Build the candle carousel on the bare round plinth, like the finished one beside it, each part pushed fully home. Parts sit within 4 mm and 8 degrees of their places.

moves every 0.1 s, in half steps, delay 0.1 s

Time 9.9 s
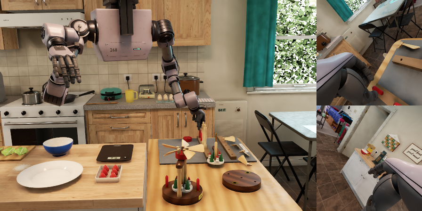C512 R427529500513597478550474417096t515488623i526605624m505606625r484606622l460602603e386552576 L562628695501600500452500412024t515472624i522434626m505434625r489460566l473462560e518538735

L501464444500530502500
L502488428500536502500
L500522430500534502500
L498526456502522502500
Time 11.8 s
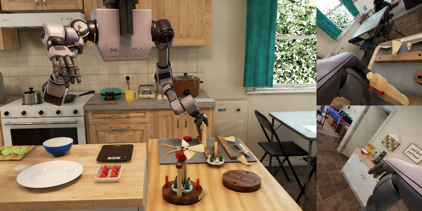C512 R427529500513597478550474417096t515488623i526605624m505606625r484606622l460602603e386552576 L562632679501599510431508428024t515472624i522434626m505434625r489460566l473462560e506553721

L500536504t500499500i500503500m500502500
L500526502t500495500i499506500m500505500
L500520502i499506500
Lt500496500i499507499m500505500
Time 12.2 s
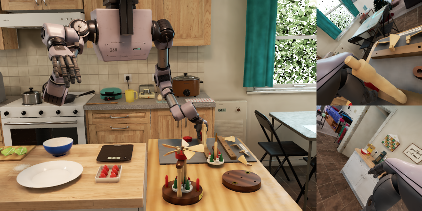C512 R427529500513597478550474417096t515488623i526605624m505606625r484606622l460602603e386552576 L562639681501599511431508428017t515470624i522438626m505437625r489460566l473462560e505555718

Lt500496500i499507499m500505500
Lt500496500m500505500
Lt500501500i500501500m500505500
Li500499500m500505500
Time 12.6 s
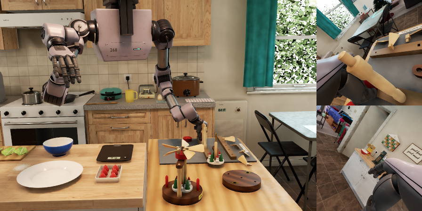C512 R427529500513597478550474417096t515488623i526605624m505606625r484606622l460602603e386552576 L562639680501599510431508428008t515467625i521444625m505443625r489460566l473462560e505555718

Lm500505500
L500496500t500495499i500502499m500501499
L500488500t501490498i500505499m500501498r500500498l500500498
L500482498t501487496i499506498m500503497r500500497
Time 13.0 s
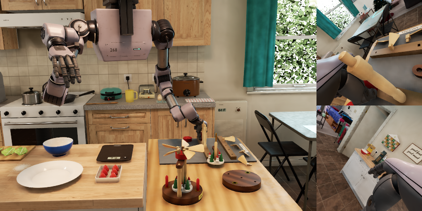C512 R427529500513597478550474417096t515488623i526605624m505606625r484606622l460602603e386552576 L562639680501599510431508428006t515466624i521443625m505447625r489460566l473462559e506555719

L500478498t501490497i499507498r500500497l500500497
L500474498m500504498r500500497
L500472500i499509497r500500497l500500498
L500482500m500501500r500500497l500500498
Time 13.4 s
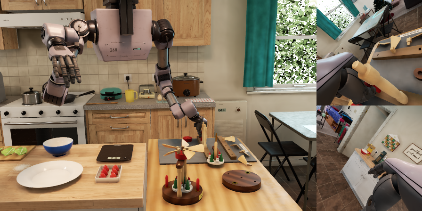C512 R427529500513597478550474417096t515488623i526605624m505606625r484606622l460602603e386552576 L562634680501599510431508428003t515464624i521443626m505449623r489460562l473462556e506553721

L500492500r500500497l500500498
hold
Lr500499497l500499498
L506494499t501491497i499510496l500499498
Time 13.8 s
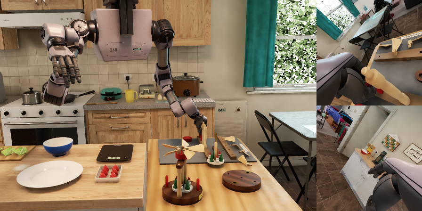C512 R427529500513597478550474417096t515488623i526605624m505606625r484606622l460602603e386552576 L562632680501599510431508428003t515464624i521443626m505449623r489460559l473462554e506553721

L526464498500502500500t501490497l500499498
L549430492500508500500r500499499
L562420471502516500500l500499499
L560432449502524500500
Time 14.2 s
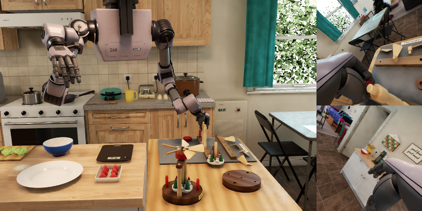C512 R427529501513597478550474417096t515488623i526605624m505606625r484606622l460602603e386552576 L569623679502599510429508431002t515464624i521443625m505449623r488458556l473461552e517549725

L550458424502532500500
L541480412502536498500
L532496403500538498500
L530500403500540498500
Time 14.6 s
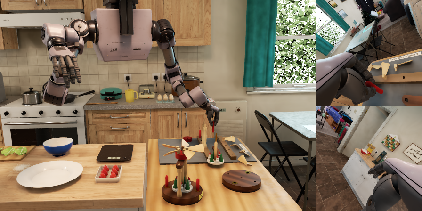C512 R427529500513597478550474417096t515488623i526605624m505606625r484606622l460602603e386552576 L579615663504599511415510448002t515464624i521443625m505449623r488458556l472461551e522554717

L530500403502540500500
L530502403502538500500
L530500403500538498500
L530500405500540498500i499510496m500500501r500499499l500499499
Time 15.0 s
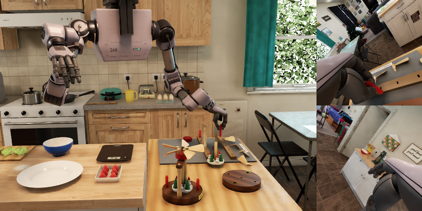C512 R427529500513597478550474417096t515488623i526605624m505606625r484606622l460602603e386552576 L585615643507599511404510474002t515464624i521443625m505449623r488458556l472461551e522562704

L530500405500540498500
L530500405500538498500
L530500403500540498500
L530500403500540498500
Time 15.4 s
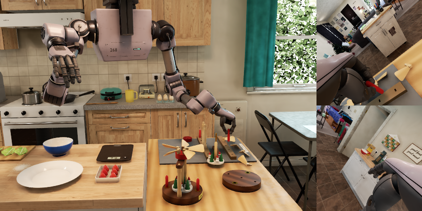C512 R427529500513597478550474417096t515488623i526605624m505606625r484606622l460602603e386552577 L592615623511599509401511502002t515464624i521444625m505449624r488457555l472460550e524566691

L530500405500538498500
L530500405498538498500
L530500405498540498500
L530500407500540498500
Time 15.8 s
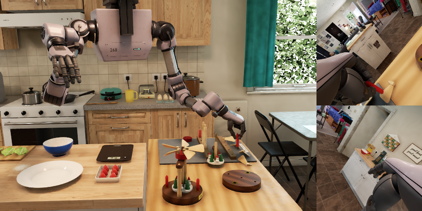C512 R427529500513597478550474417096t515488623i526605624m505606625r484606622l460602603e386552576 L598615603515599505405512530002t515464624i521444625m505449624r488457555l472460550e528568678

L530500407500538498500
L528500403500538498500
L516514406500536500500
L502528405498530500500
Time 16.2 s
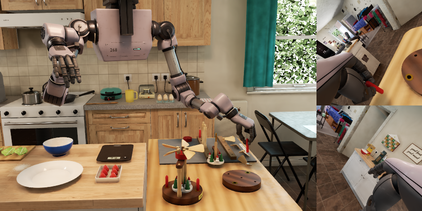C512 R427529500513597478550474417096t515488623i526605624m505606625r484606622l460602603e386552577 L604615583517598502418513555002t515464624i521444625m505449624r488457555l472460550e533567663

L477550420498518500500
L459566439498508500500
L463564469
L483546489t503489497i499511496m500499501
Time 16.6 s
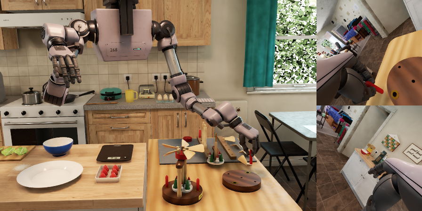C512 R427529500513597478550474417096t515488623i526605624m505606625r484606622l460602603e386552576 L599626568517599499425513564002t515464624i521444625m505449624r488457555l472460550e529566650

L498524500
hold
hold
hold
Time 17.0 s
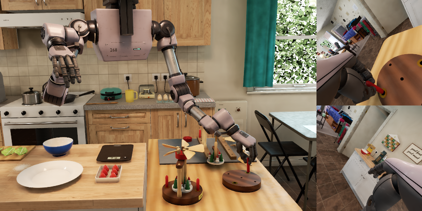C512 R427529500513597478550474417096t515488623i526605624m505606625r484606622l460602603e386552576 L599630567517599499424514564003t516463624i521443626m505449625r488457555l472460550e529566649

L502500502502500506500
L504500502505500510500
L504500500
L500502500502500504500
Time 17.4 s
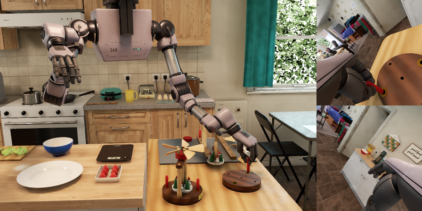C512 R427529500513597478550474417096t515488623i526605624m505606625r484606622l460602603e386552576 L599630567513599501424509564003t516463624i521443626m505449625r488457555l472460550e530566648

hold
L500502498
L500504500t501490497
L500506500
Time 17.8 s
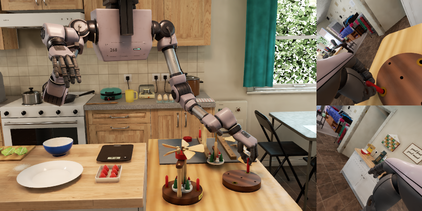C512 R427529500513597478550474417096t515488623i526605624m505606625r484606622l460602603e386552576 L599631567512599502424508564003t515463624i521443626m505449625r488457555l472460550e530565647

L500508500
L500508500
hold
hold
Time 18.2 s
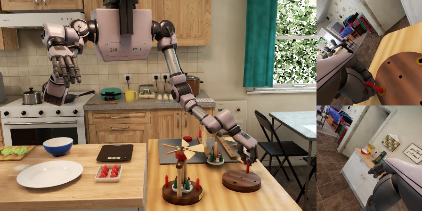C512 R427529500513597478550474417096t515488623i526605624m505606625r484606622l460602603e386552576 L599632567512599501424508564003t515464624i521443626m505449625r488457555l472460550e530565647

hold
L500506500
L498512500500500498500
L498514500502500498500
L498514502
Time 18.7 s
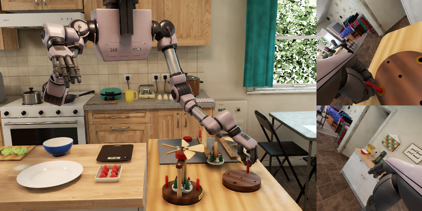C512 R427529500513597478550474417096t515488623i526605624m505606625r484606622l460602603e386552576 L599634567513599502424509564003t515464624i521443626m505449625r488457555l472460550e530565646

L500514502502500498500
L498514502502500498500
L498510500
hold
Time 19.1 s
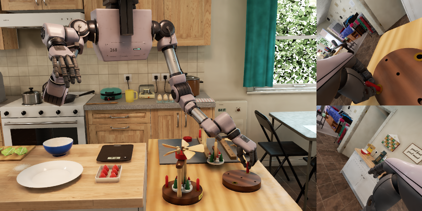C512 R427529500513597478550474417096t515488623i526605624m505606625r484606622l460602603e386552576 L599636567514599503424509565003t515463624i521443626m505448625r488457555l472460550e530565645

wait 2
Lt501495499i500506498
Lt501500500i500501500
Lt500501500i500499500m500499500
hold
Lt500501500i500499500m500498500
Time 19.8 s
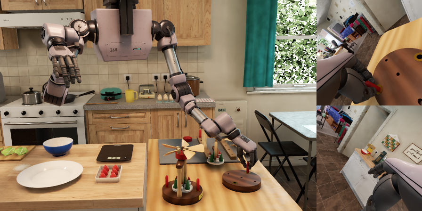C512 R427529500513597478550474417096t515488623i526605624m505606625r484606622l460602603e386552576 L599636567514599503424509565005t515465624i521442626m505448625r488457555l472460550e530565645

Lm500498500
Lt500505500i500495499m500494500r500500501
Lt500508500i501491499m500487500r500502505l500501504
Li501493499r500501505
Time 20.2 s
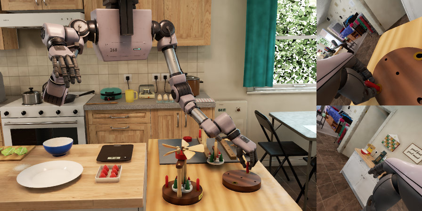C512 R427529500513597478550474417096t515488623i526605624m505606625r484606622l460602603e386552576 L599637568514599503424509565012t515468624i522439625m505443625r488457556l472460551e530565645

Lt500503500i500497500r500501505l500501504
Lr500501505l500501504
Lr500501505l500501504
L500492500l500501504
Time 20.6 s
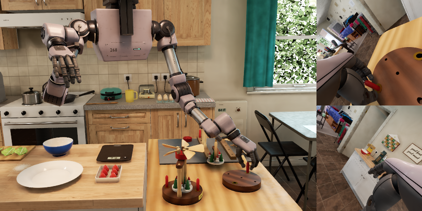C512 R427529500513597478550474417096t515488623i526605624m505606625r484606622l460602603e386552576 L599637568514599503424509565024t515473624i522433625m505434625r489459563l473461556e530565645

L500478498l500501502
L498462496
L494446497
L496448520500492500500
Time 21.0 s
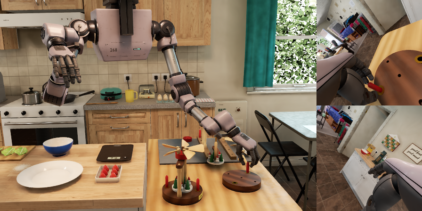C512 R427529500513597478550474417096t515488623i526605624m505606625r484606622l460602603e386552576 L598631567514599503424509565024t515473624i522434625m505434625r489459566l473462559e529566648

L503466560500478502500
L510484593500466504500
L513488603500462502500
L512488599498462502500
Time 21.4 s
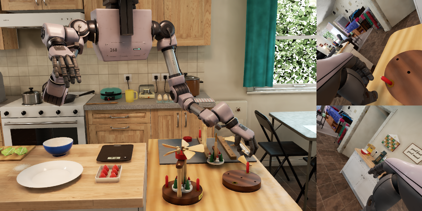C512 R427529501513597478550474417096t515488623i526605624m505606625r484606622l460602603e386552576 L599624581512599505414508551024t515473624i522434625m505434625r489459566l473462559e529568661

L510488599498462502500
L509490602500462502500
L503492602500462504500
L497494603498462504500
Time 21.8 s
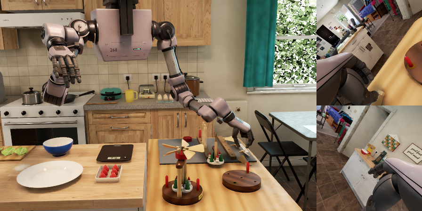C512 R427529500513597478550474417096t515488623i526605624m505606625r484606622l460602603e386552576 L601622601509599506404507526024t515473624i522434625m505434625r489459566l473462559e530568677

L490496601498462502500
L482498600500462502500
L476500598498462502500
L474500601498462502500
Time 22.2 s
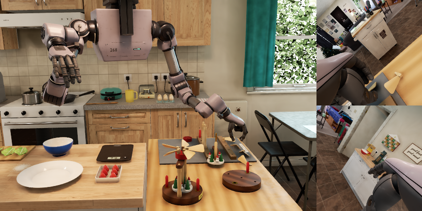C512 R427529500513597478550474417096t515488623i526605624m505606625r484606622l460602603e386552576 L598621622505600507400505498024t515473624i522434625m505434625r489459566l473462559e530564693

L474502601498462502500
L474500599498462502500
L474500599498462502500
L472502599498464500500
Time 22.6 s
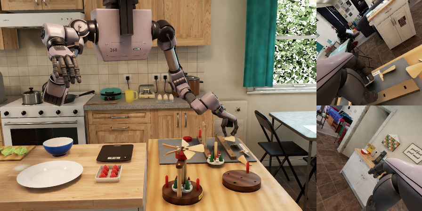C512 R427529500513597478550474417096t515488623i526605624m505606625r484606622l460602603e386552576 L592621643503600505404504471024t515473624i522434625m505434625r489459566l473462559e530558708

L468504597498464500500
L462506596498462502500
L459506590498462502500
L451510588498462500500
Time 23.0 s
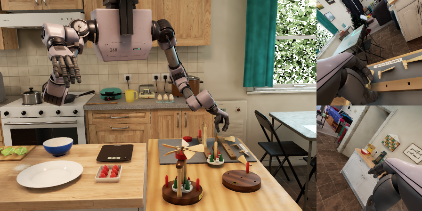C512 R427529500513597478550474417096t515488623i526605624m505606625r484606622l460602603e386552576 L585622663501600504415503447024t515473624i522434625m505434625r489459566l473462559e530549721

L445516585498462500500
L439518585498462500500
L439516583498462500500
L439516581498462500500
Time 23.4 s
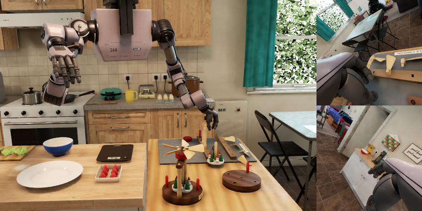C512 R427529500513597478550474417096t515488623i526605624m505606625r484606622l460602603e386552576 L573625681500600502433502426024t515473624i522434625m505434625r489459566l473462559e523543730

L440518579496462500500
L453514562498470500500
L475506534
L495502506
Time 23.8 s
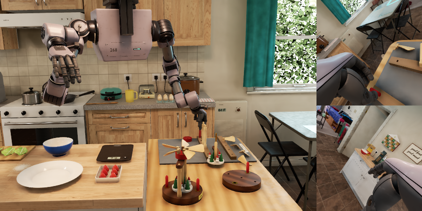C512 R427529501513597478550474417096t515488623i526605624m505606625r484606622l460602603e386552576 L562628695501600500452500412024t515473624i522434625m505434625r489459566l473462559e518538735

L500500500
hold
hold
hold
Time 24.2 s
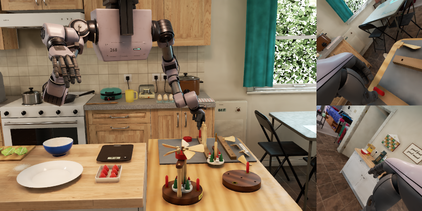C512 R427529500513597478550474417096t515488623i526605624m505606625r484606622l460602603e386552576 L562628695500600500452500412024t515473624i522434625m505434625r489459566l473462559e518538735

L500500498
hold
hold
hold
L500500496506484499500
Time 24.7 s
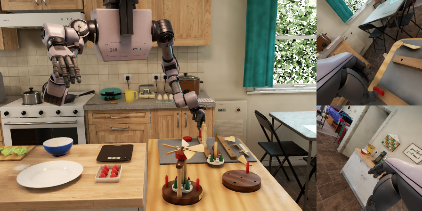C512 R427529500513597478550474417096t515488623i526605624m505606625r484606622l460602603e386552576 L562628695500600500452500412024t515473624i522434625m505434625r489459566l473462559e518538735

L499500492512470499500
L501498488516464499500
L501498492516466499500
L502498496510478499500
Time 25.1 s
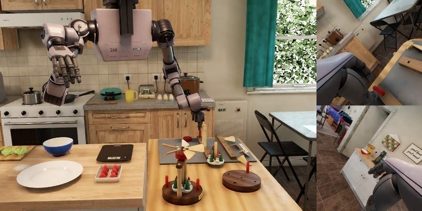C512 R427529500513597478550474417096t515488623i526605624m505606625r484606622l460602603e386552576 L562627694500600510473509404024t515473624i522434625m505434625r489459566l473462559e520545728

L500500498
hold
hold
L500520500504498504500
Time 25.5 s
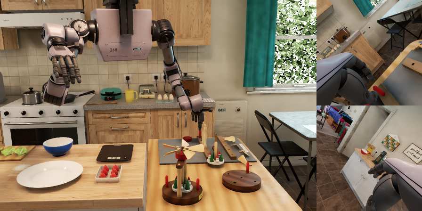C512 R427529500513597478550474417096t515488623i526605624m505606625r484606622l460602603e386552576 L562627694500599512477511403024t515473624i522434625m505434625r489459566l473462559e521546727

L500538502509498507500
L500548502
L499544506t500498500i500501500m500501500
L499536508t500495500i500504500m500505500
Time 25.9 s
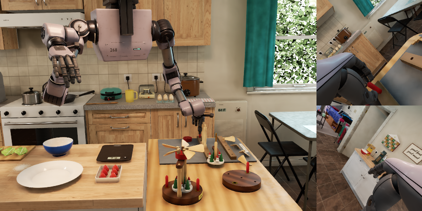C512 R427529500513597478550474417096t515488623i526605624m505606625r484606622l460602603e386552576 L562636695496599516478514404024t515472624i522434625m505434625r489459566l473462559e518552721

L500522504i500504500
L500510502t500496500i500504500m500505500
Lt500496500i500505500m500505500
Lt500496500m500505500
